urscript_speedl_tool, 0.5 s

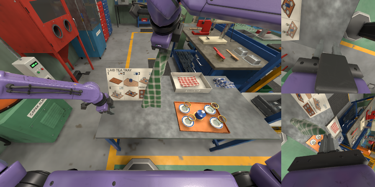R 90 163 360, 23 77 59, 32 -63 71, 2. L -175 505 292, 20 97 14, 12 11 -99, 31. Base. Head 0 50. Camera 1541, 0 77 64, 100 0 0

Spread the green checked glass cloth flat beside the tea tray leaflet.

speedl(in_tool([-0.012, -0.017, 0.022, 0.15, -0.40, 0.53]), a=5) # right
rq_move(241) # right
speedl(in_tool([0.066, 0.029, 0.097, 0.21, 0.37, -0.20]), a=5) # left
rq_move(170) # left
set_base([0.000, 0.000, 0.000])
set_head([0.00, 0.00])
